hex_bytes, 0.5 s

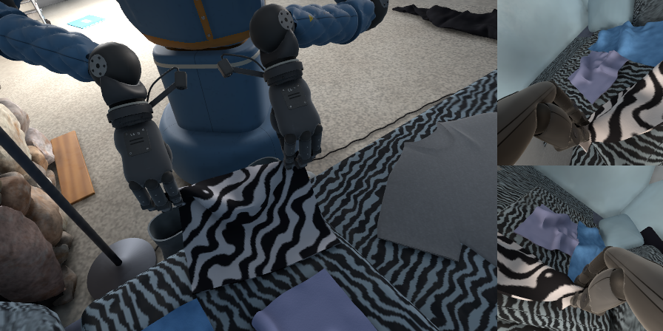R -176 377 320, 0 100 0, 28 0 -96, 1, tips 16 36 125, 24 54 125, 6 53 127, -13 48 121. L 32 378 390, 0 100 0, -31 0 95, 0, tips 15 -37 124, 24 -52 125, 6 -52 125, -13 -48 121. Camera 826, -8 70 71, 99 12 0

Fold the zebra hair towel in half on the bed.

7CC7674D580580A581FFF800800800800800800800800800800800800821A1C4D580780C632FFF800800800800800800800800800800800800
